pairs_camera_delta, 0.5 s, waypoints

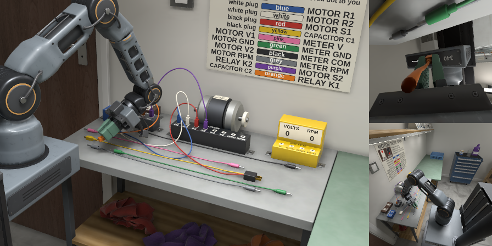R -243 31 1424, -67 69 -27, 63 34 -70, 11. Base. Camera 1492, 3 -91 -41

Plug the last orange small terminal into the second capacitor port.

position x=-12 y=-115 z=+17 rotation rx=+22.5 ry=+1.0 rz=-24.9 grip=-11 | base forward=+0 left=+0 turn_left=+0.0
